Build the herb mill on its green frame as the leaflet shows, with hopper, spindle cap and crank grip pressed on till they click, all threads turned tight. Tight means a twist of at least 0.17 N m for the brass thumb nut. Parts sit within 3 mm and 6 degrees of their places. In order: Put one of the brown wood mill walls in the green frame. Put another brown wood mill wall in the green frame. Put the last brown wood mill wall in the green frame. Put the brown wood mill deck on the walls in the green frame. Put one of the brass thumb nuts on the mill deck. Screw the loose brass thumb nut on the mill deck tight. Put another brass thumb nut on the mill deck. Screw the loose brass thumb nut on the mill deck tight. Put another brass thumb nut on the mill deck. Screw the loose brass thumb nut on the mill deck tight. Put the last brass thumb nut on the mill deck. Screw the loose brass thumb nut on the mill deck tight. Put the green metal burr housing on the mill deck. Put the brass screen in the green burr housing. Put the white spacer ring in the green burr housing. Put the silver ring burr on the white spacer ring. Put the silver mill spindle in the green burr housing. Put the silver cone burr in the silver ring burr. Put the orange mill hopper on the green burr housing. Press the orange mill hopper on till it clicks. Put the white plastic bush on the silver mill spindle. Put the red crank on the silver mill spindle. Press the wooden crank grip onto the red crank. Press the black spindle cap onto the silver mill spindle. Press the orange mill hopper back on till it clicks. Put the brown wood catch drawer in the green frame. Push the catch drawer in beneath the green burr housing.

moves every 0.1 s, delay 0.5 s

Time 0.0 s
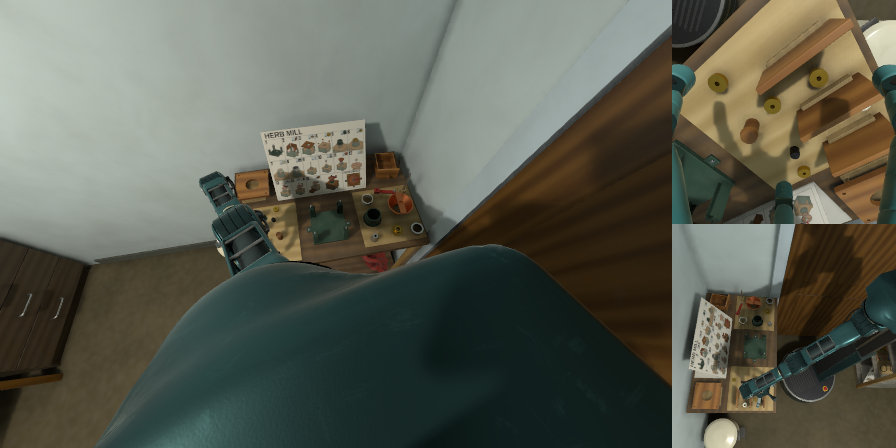C563 R421686333500600500445500584148t500416653i573542653m427542653e449603300

hold
R498500502501499501500t500506500i495497500m505497500
R496499506504497502500t500512500i490494500m510494500
R494499509506495503500t500511500i490494500m510494500
R494498510506493504500t500508500i491495500m509495500
R492497511506490504500t500506500i491495500m509495500
R492497511507488503500t500505500i491495500m509495500
R492497510508486502500t500506500i491495500m509495500
R494497508508484501500t500507500i491495500m509495500
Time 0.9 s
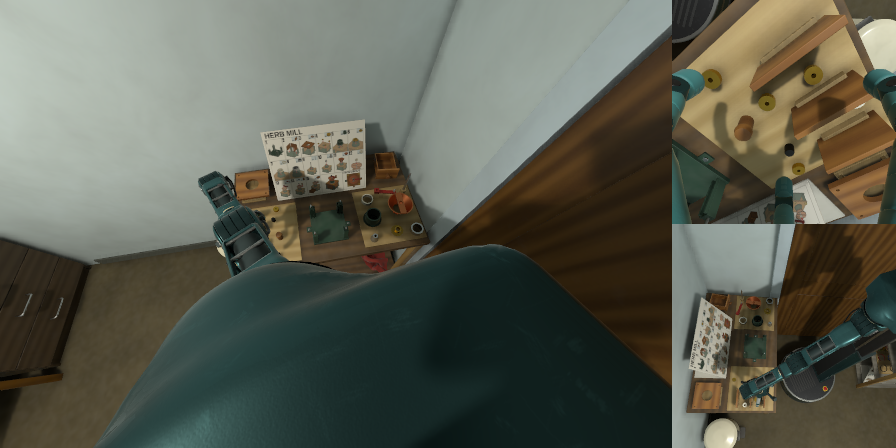C563 R420685335498600503443496582133t500425653i565537653m435537653e449604299

R494496506507482500500t500508500i490494500m510494500
R495497503505482499500t500508500i490494500m510494500
R497498501504482498500t500508500i490494500m510494500
R498499498503482496500t500508500i490494500m510494500
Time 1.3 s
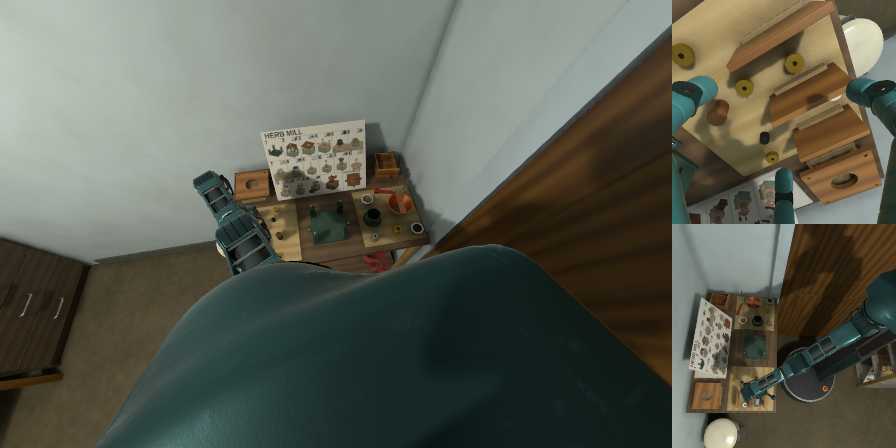C563 R416684339492599512432486572111t500434653i554531653m446531653e449607297

R499499496502481495500t500508500i489494500m511494500
R500499494502481495500t500510500i489494500m511494500
R500500492501482495500t500512500i489493500m511493500
R500501490500482494500t500512500i495497500m505497500
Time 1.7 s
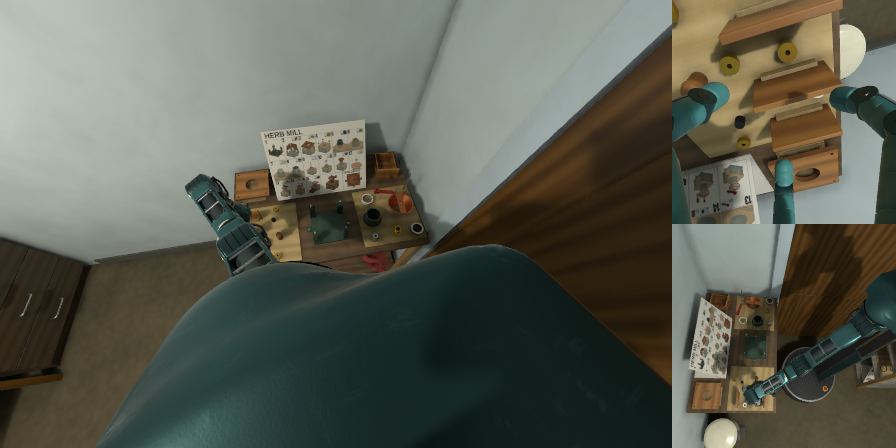C563 R414683342488598518415481549083t500445653i541523653m459523653e449611292

R500500489500482494500t500513499i495497499m505497499
R500501487500482493500t500510499i498499499m502499499
R500502486499482494500t500508497i486492495m514492495
R497502487499482495500t500502500i499499500m501499500
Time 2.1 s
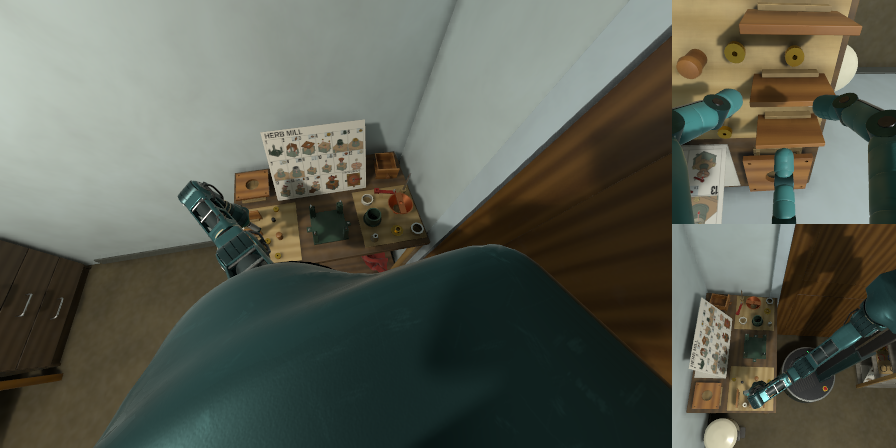C563 R414683340490598518405485527058t500455653i529517653m471517653e449613289

R496503487500482496500t500502500i498499500m502499500
R493502488501481497500t500512496i489493494m512493494
R491503489501481498500t500500501i503502501m497502501
R488503491501481499500t500498502
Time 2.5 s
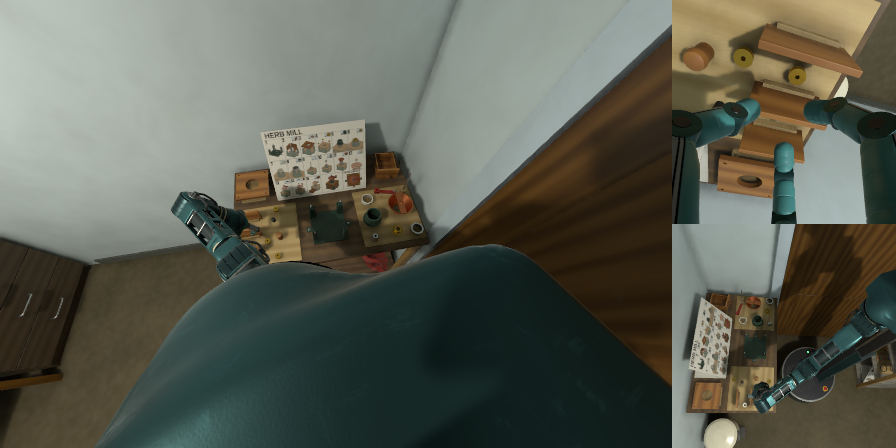C563 R414683335495599515400494502039t500470652i523513652m477513652e449617284

R487504491502481500500
R486503491502481501500
R486503489502481502500
R485502489502481502500
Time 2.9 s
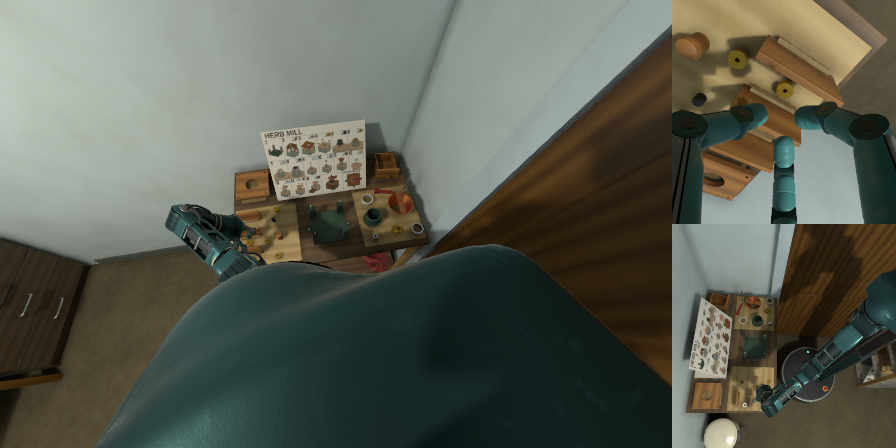C563 R411684329496599514404500472019t500478650i514508649m487508649e449621277

R485503487502481501500
R484502487502481501500
R485502485501481502500
R485501484501481502500
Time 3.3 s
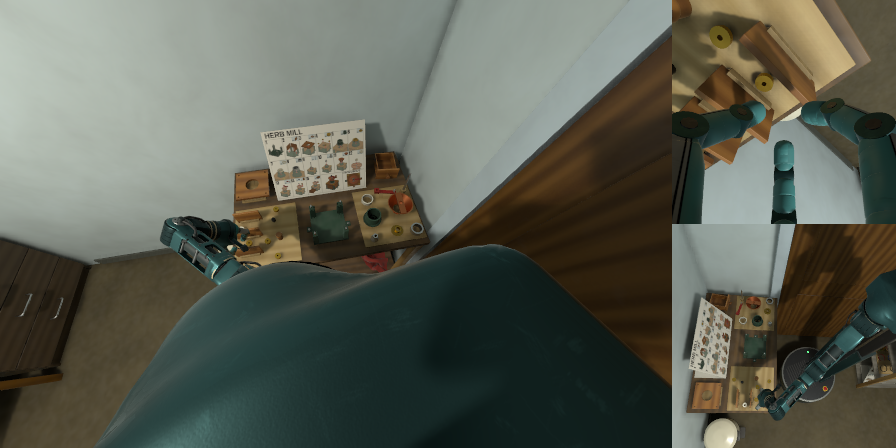C563 R406685326492599514413500450035t500474652i522513652m478513652e450623273

R485502482501482502500
R485501481501482502500
R486501479501481502500
R486501478501481503500
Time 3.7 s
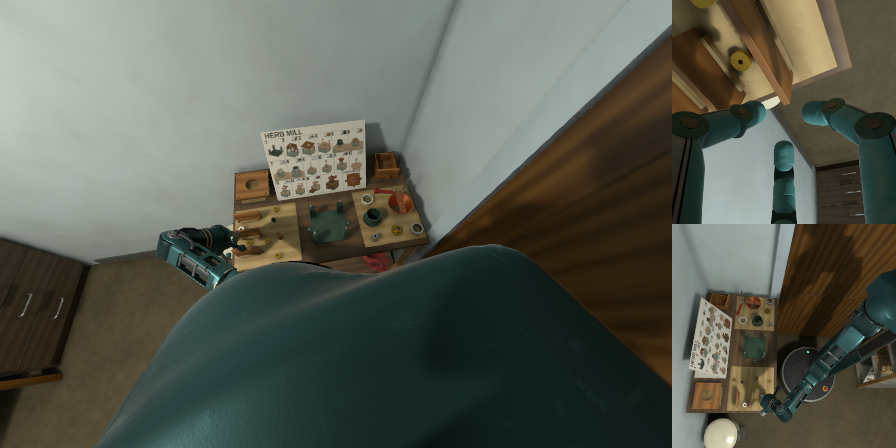C563 R400686321487598514430501429035t500474653i522513652m478513652e452626268

R487501476501481503500
R488500475501481503500
R489500474501481502500
R490500473500481502500
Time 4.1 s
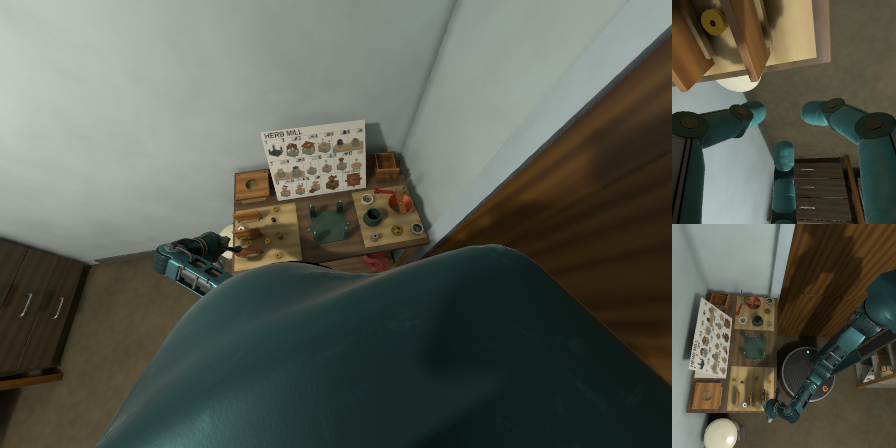C563 R394687313481598511451500413035t500474653i522513652m478513652e455629263

R491499472500481502500
R492499471500481502500
R493499470499481503500
R495499468499481503500
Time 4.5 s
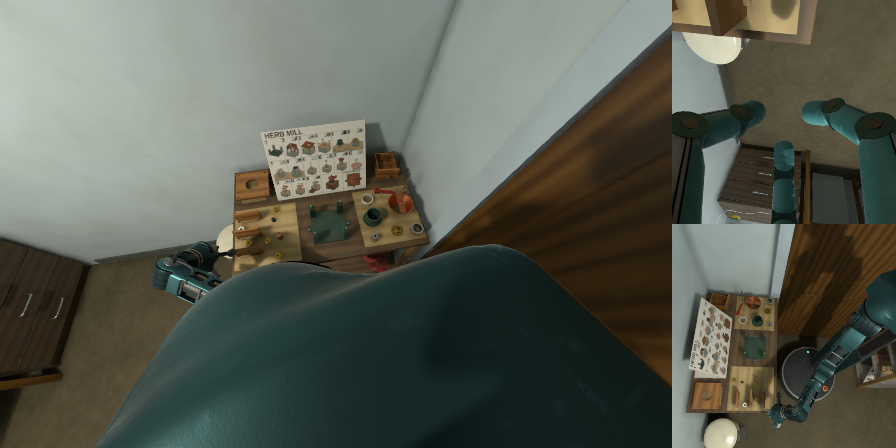C563 R388687302475597506479501402035t500474653i522513652m478513652e460633257

R497498467499481502500
R498497467500481502500
R499498468499482502500
R501498469499483502500
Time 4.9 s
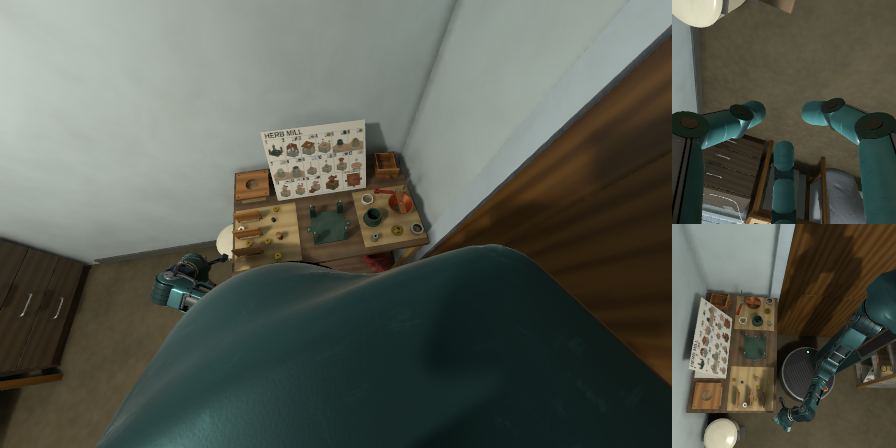C563 R384687292472596500503501400035t500474653i522513652m478513652e463635254

R502498473499485502500
R502497477499487502500
R502498481499490501500
R503498484499492501500
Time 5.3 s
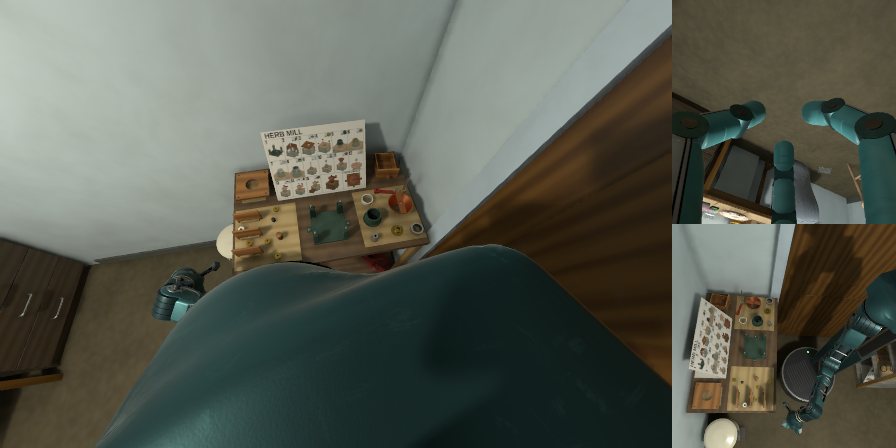C563 R383686276471595490532500405035t500474653i522513652m478513652e470637250

R503499487499493501500
R502499489499494500500
R501499493499496500500
hold
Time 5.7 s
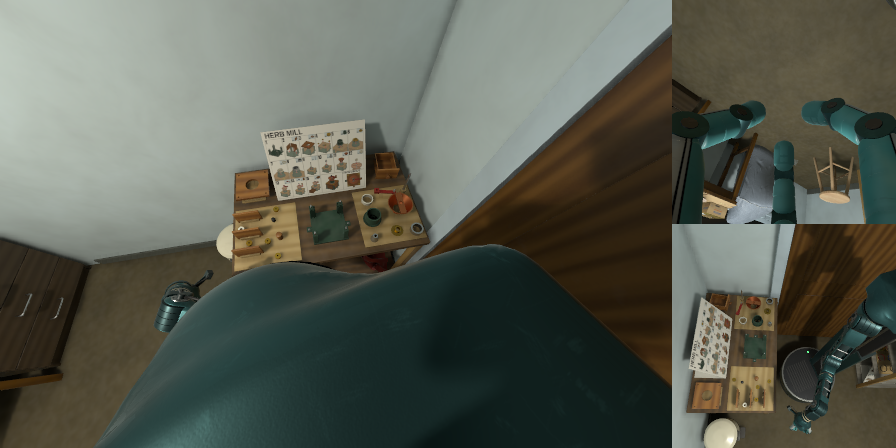C563 R384685267471594485548501412035t500474653i522513652m478513652e473638248

R501500499
R500500500
hold
B499500496
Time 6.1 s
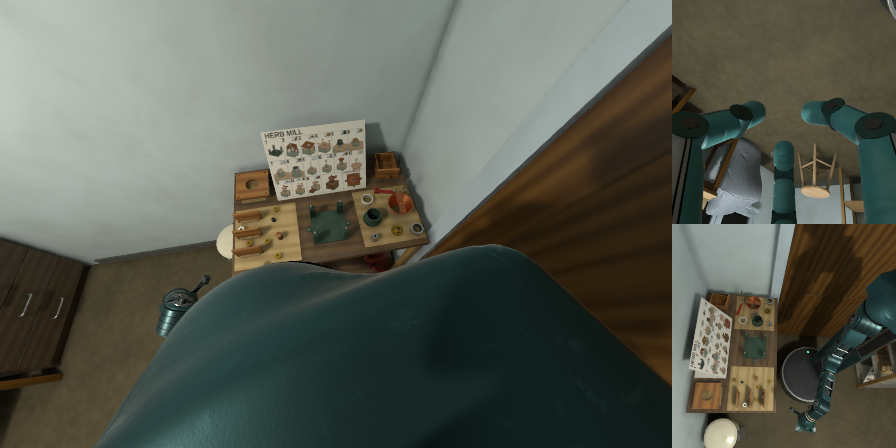C563 R385684262472594481556500417035t500474653i522513652m478513652e475639247

B496500485
B491500469
B487501454
R502499500 B483501441
B481501432
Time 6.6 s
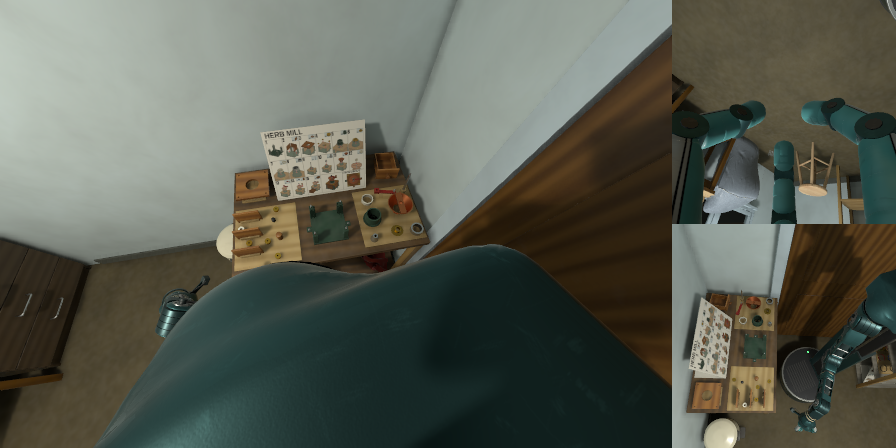C563 R385684261472594480557500418035t500474653i522513652m478513652e476639247

B479501426
R500500500 B478502422
B477502423
B479501427
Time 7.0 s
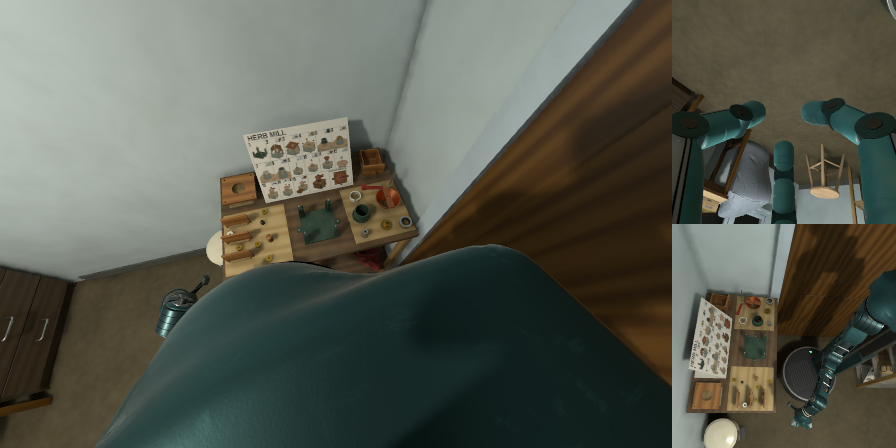C563 R385684261472594480557500418035t500474653i522513652m478513652e475639247

B481501436
B484501444
B488501457
B493500473
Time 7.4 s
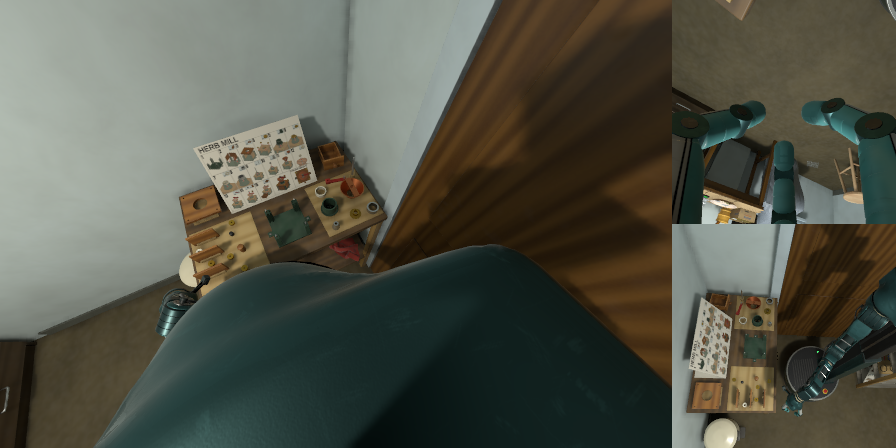C563 R385684261472594480557500418035t500474653i522513652m478513652e476639247

R499501500 B498500489
R499501499 B508500501
B523500509
B539501515
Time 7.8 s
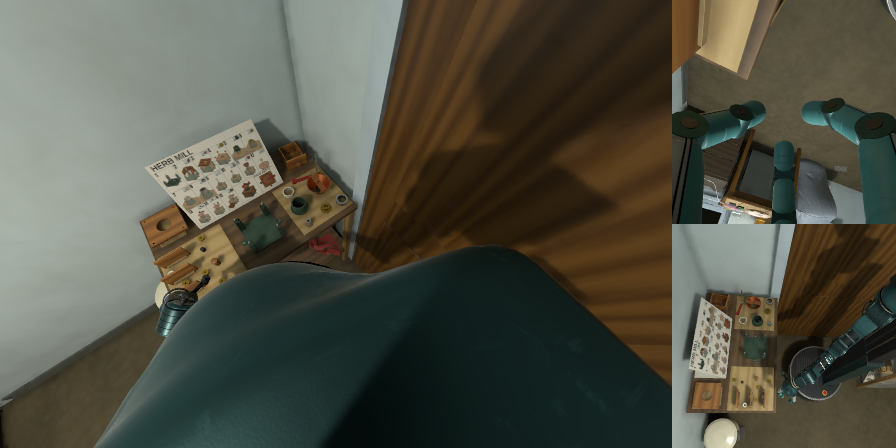C563 R385684262472594480557500418035t500474653i522513652m478513652e475639247

B552501520
B558501521
R497501503500499500500 B557501520
R499500500 B549501519
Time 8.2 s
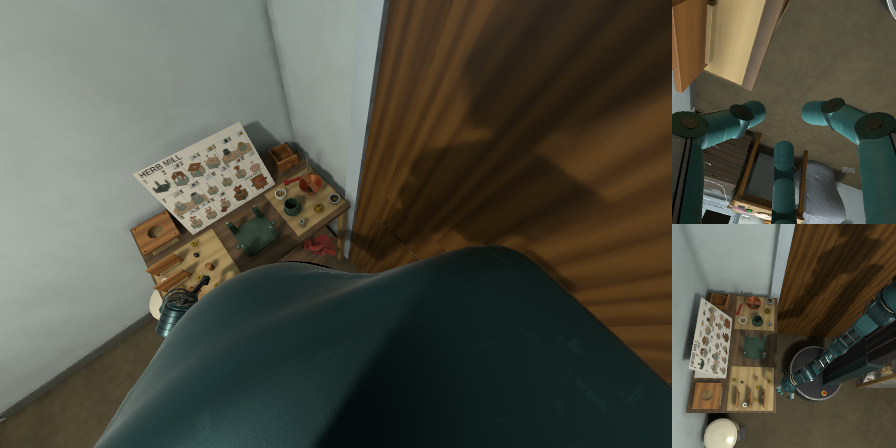C563 R384684262472594481557500418035t500474653i522513652m478513652e475639249

B537501514
R503498496 B521500507
hold
hold
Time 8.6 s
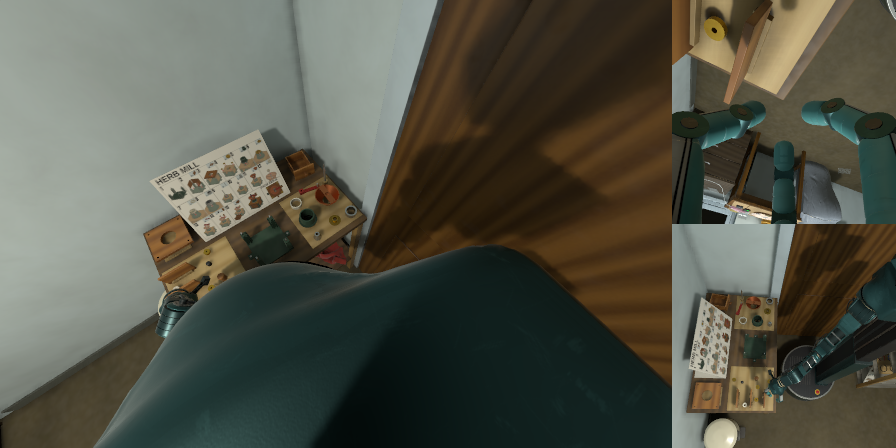C563 R385684261472594480557500418035t500474653i522513652m478513652e478639244

hold
hold
hold
R499502502
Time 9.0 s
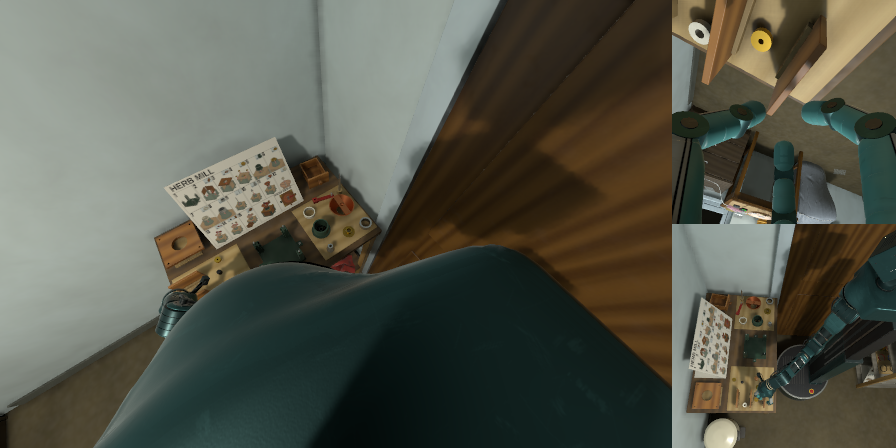C563 R385684261472594480557500418035t500474653i522513652m478513652e477639246

R500508502
R502515502
R502521502
R501523503
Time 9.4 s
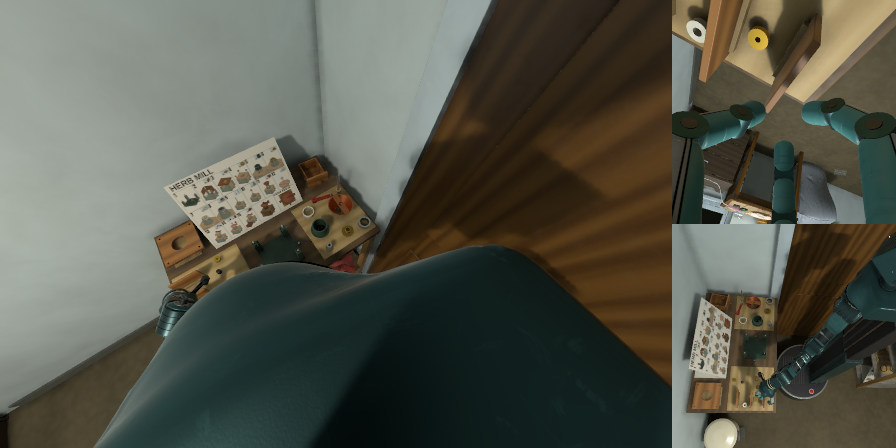C563 R385684261472594481557500418035t500474653i522513652m478513652e476639247

R500523503
R500520502
R500517501
R501512500500501500500
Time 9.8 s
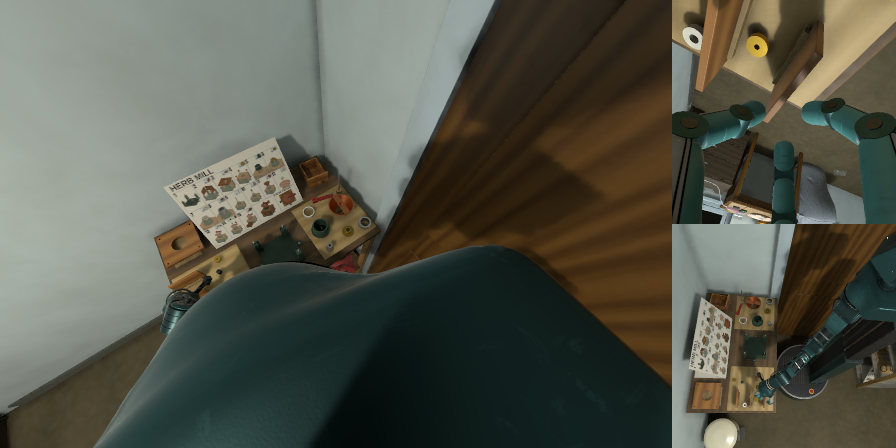C563 R385689262472594481557500418035t500474653i522513652m478513652e476639247

R501507500
hold
hold
hold
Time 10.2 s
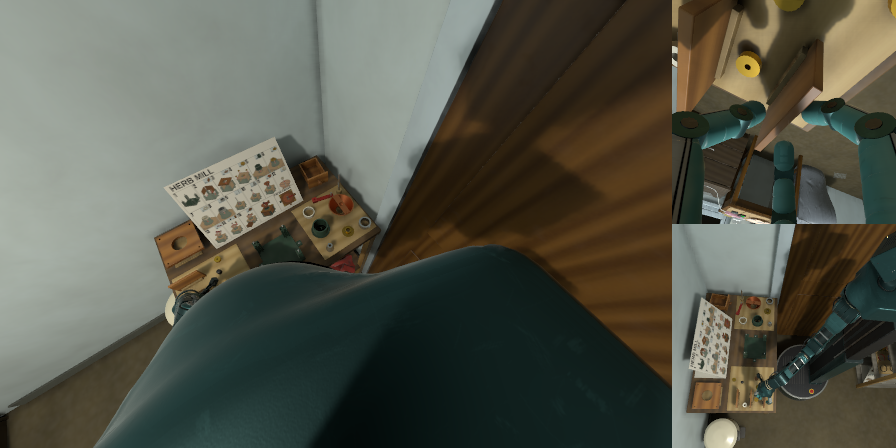C563 R385698263472594480557500418035t500474653i522513652m478513652e476639247

R500499500t500505500i496498500m504498500
hold
R500499500t500505500i496498500m504498500
Rt500505500i496498500m504498500
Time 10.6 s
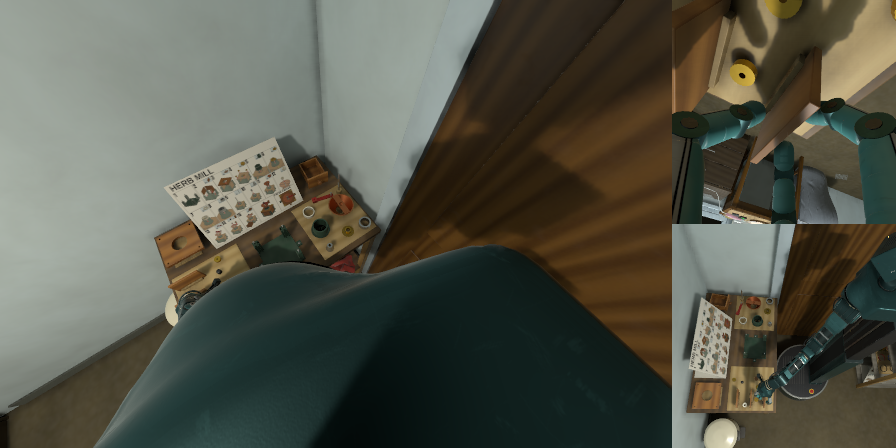C563 R385700263472594481557500418035t500474653i522513652m478513652e476639247

Rt500505500i496498500m504498500
Rt500505500i496498500m504498500
Rt500505500i496498500m504498500
Rt500505500i496498500m504498500
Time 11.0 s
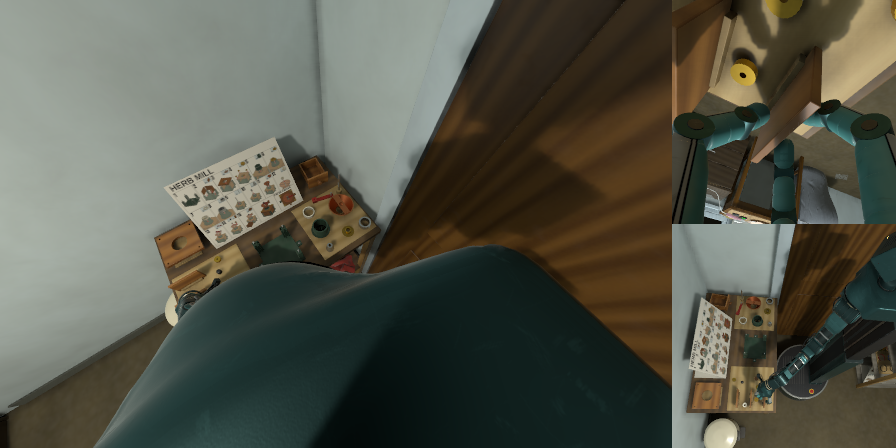C563 R385699263472594481557500418027t500479653i519511652m481511652e476639247

Rt500503500i496497500m504497500
Rt500502499i498499499m502499499
Rt500511494i487493492m513493492
Rt500521488i476486483m524486483
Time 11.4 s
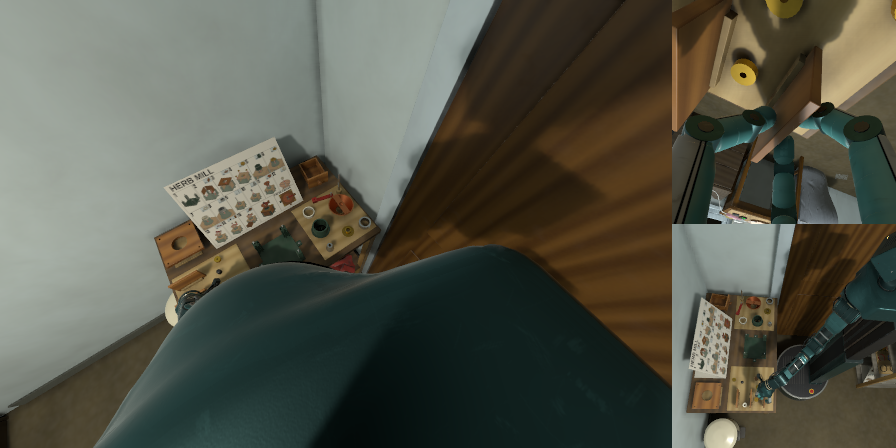C563 R385699263472594481557500418016t500485653i515508653m485508652e476639247

Rt500527482i471483477m528483477
Rt500529482i477486482m523486482
Rt500528482i479487483m520487484
Ri480487483m519487484
Ri480487484m519487484
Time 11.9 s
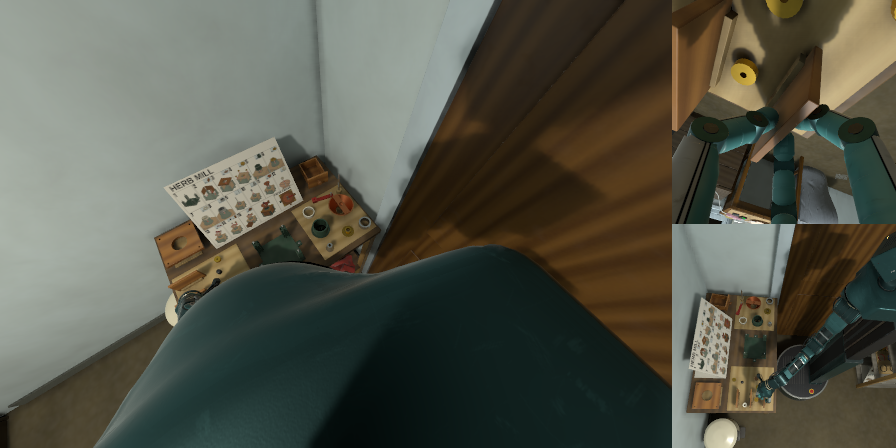C563 R385699263472594481557500418010t500486653i511507652m489507652e476639247

Ri481486484m519487485
R500499501t500529482i481486484m518486485
Ri481485484m518486485
Ri482485484m518486485
Rt500529481i482485484m517485485
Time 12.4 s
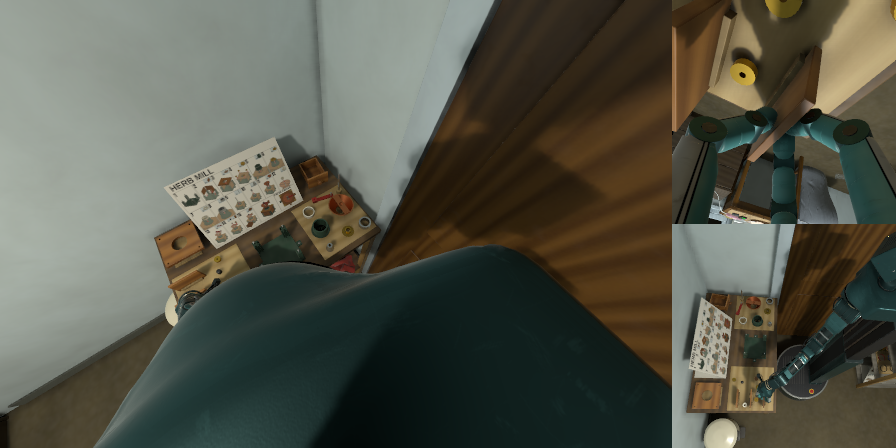C563 R385699263472594480557500418003t500485653i506504649m494503649e476639247

Ri482484484m517485485
R500493500i483484484m517484485
R500482500i483484485m516484486
R503475505500503500500t500530481i483483485m516484486
R510473512500510500500i484483485m516484486
R516478518500516499500t500530480i484483485m515484486
R519485520500519500500i484483485m515484486
R520492522500520500500i485483485m515484486
R520494522500520500500i485483486m514484487
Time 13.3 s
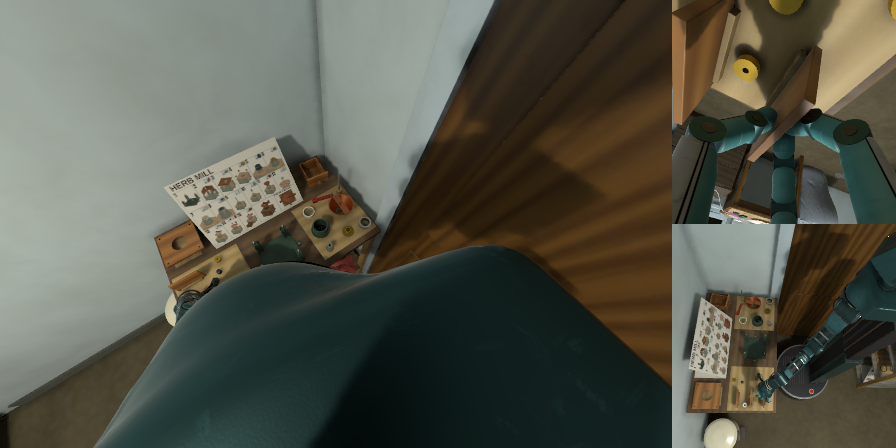C563 R385695263472594481557500418003t500485653i506504649m494503649e477639247

R519493522500520499500i485483486m514483487
R519493522500520499500i486483486m513483487
R519493522500520500500t500530479i486482486m513483487
R520494522500520500500i486482486m513483487
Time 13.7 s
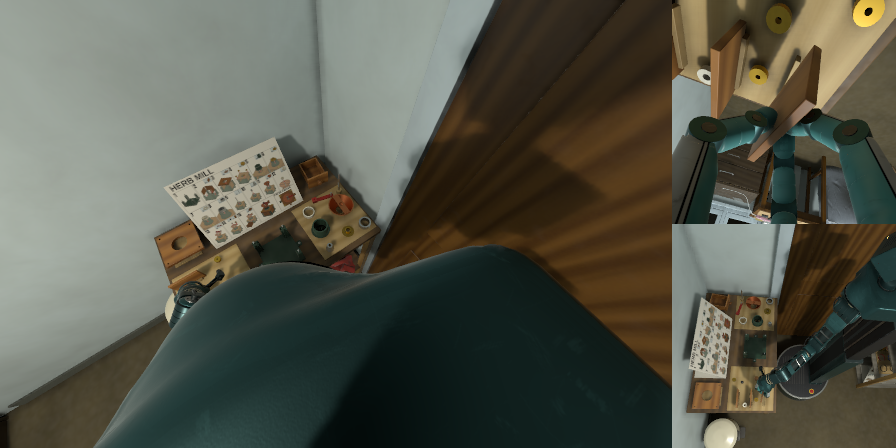C563 R391687269469594486540500408003t500485653i506504649m494503649e480640247

R520493522500520499500t500531479i487482486m512483487
R520493522500520499500i487482487m512483488
R519493522501520499500i487482487m511483488
R519494522501520499500i488482487m511483488
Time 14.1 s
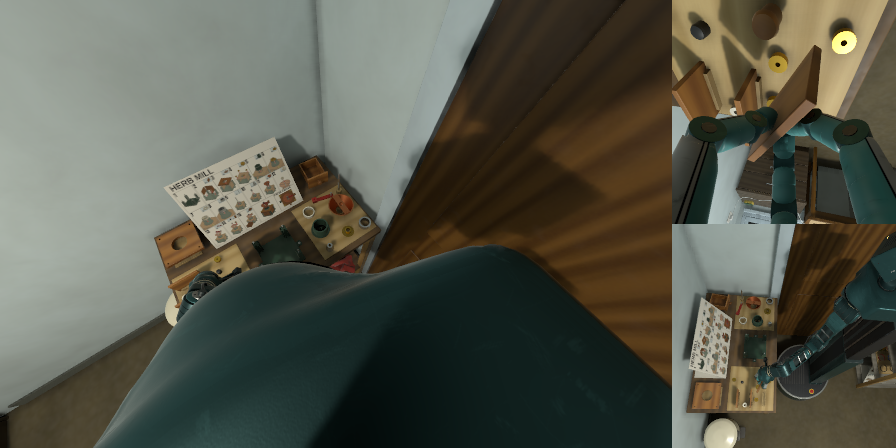C563 R399684279466594495512500401003t500485653i506504649m494503649e483640246

R518493522500520500500i488482487m511483489
R519493522500520500500t500531479i488482488m510483489
R519493522500520500500i489482488m510483489
R519493522500519499500i489481488m510482490
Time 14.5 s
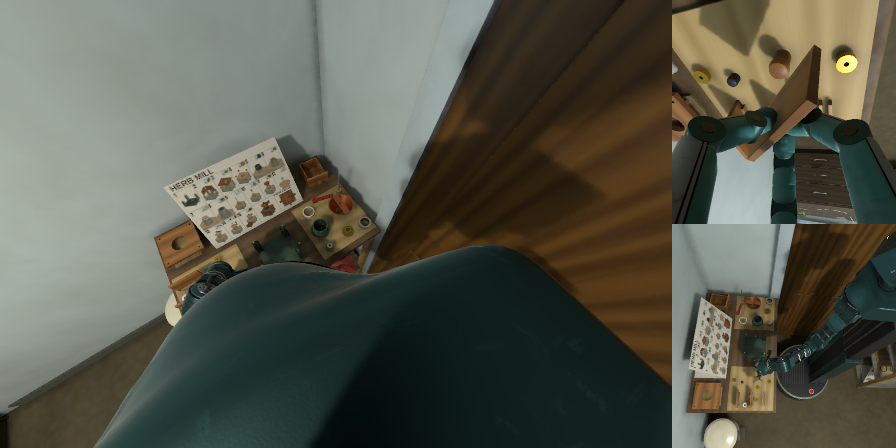C563 R407681288466594505484499401003t500485652i506504649m494503649e485640247

R518493522500519499500t500531478i490481488m509482489
R518493522501520499500i490481488m509482490
R518494521501519500500i490481488m508482490
R516495518500517500500t500532478i491481489m508482490
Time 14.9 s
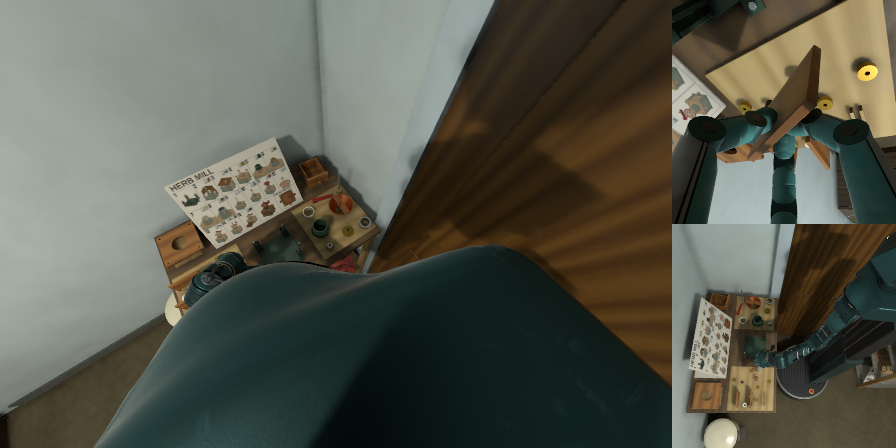C563 R416679299469594516454500411003t500485652i506504649m494504649e484640248

R513499515500514499500i491481489m508482490
R511504512500511499500i491481489m508482490
R507508509500507500500i491481489m508482490
R504510504500504500500i491481489m508482491
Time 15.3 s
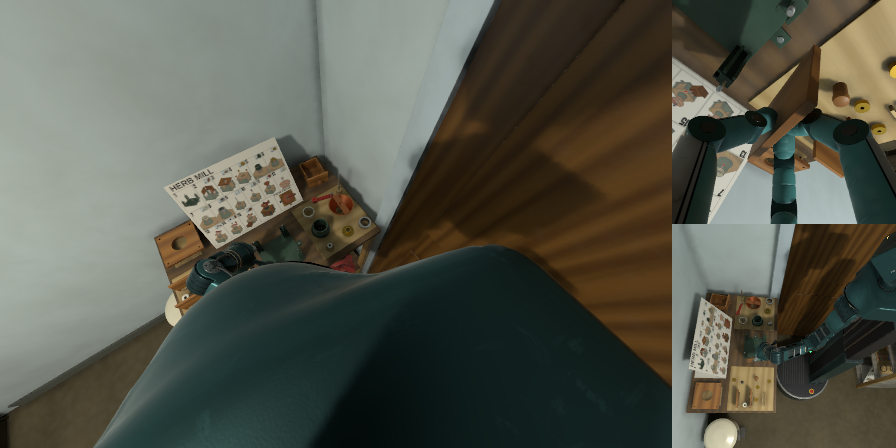C563 R423676307474594522434500425003t500485652i506504649m494504649e481640250

R501508501i491481489m508482491
Ri491481489m508482491
Ri491481489m508482490
Rt500532477i491481489m508482490
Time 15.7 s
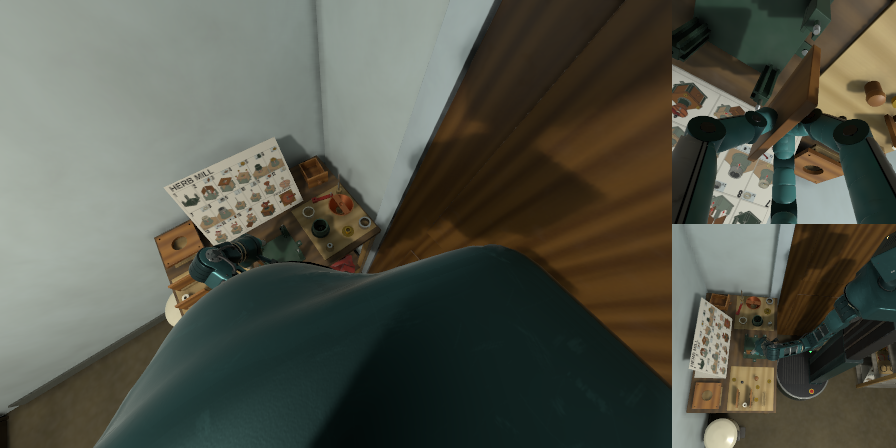C563 R429676314480594528419500441003t500485652i506504649m494504649e479639253

Ri491481489m508482490
R500502500501500501500i491481489m507482490
R500506500504500504500i491481489m507482490
R500508499505499504500i491481489m507482490
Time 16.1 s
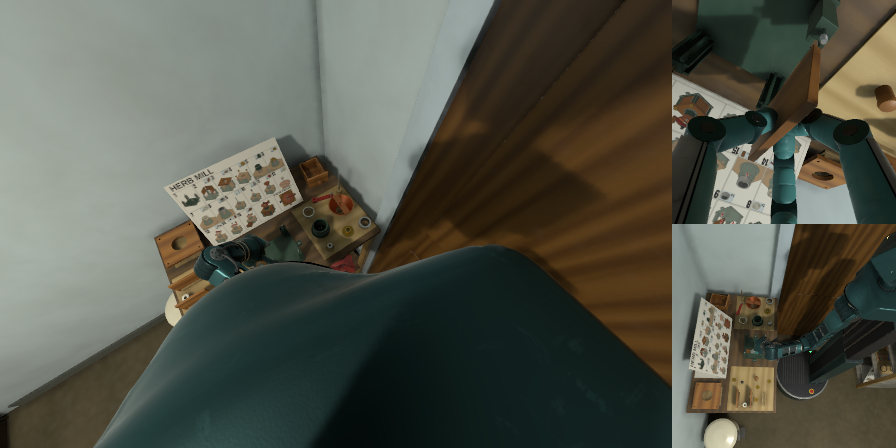C563 R429679315481594528418500443003t500485652i506504649m494504649e479639253

R500507499i491481489m507482491
R500504499501500501500i491481489m507482491
R501502498i491481489m507482491
R501501499499500499500i491481489m507482491
R501501500498500498500i491481489m507482491
